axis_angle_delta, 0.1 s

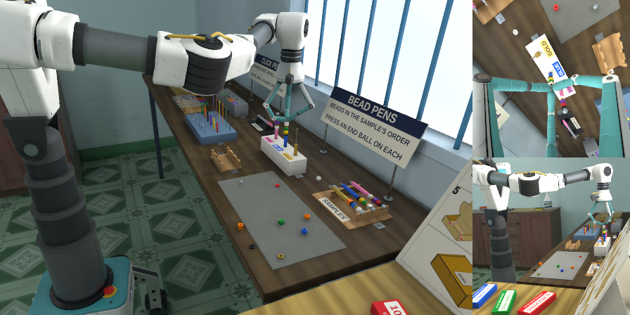R 693 23 112, 0 0 -100, -62 78 0, 5, tips 0 -8 165, 8 5 167, -8 5 167. Base. Camera 332 -883 506, 19 87 -46, 98 -22 0

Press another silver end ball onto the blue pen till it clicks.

position: 0.1 0.0 -0.2; rotation: -0.87 -0.43 0.24 0.1; gripper: 0.7; thumb: 0.0 -0.2 0.0; index: 0.1 0.1 0.0; middle: -0.1 0.0 0.0
base: 0.0 0.0 0.0
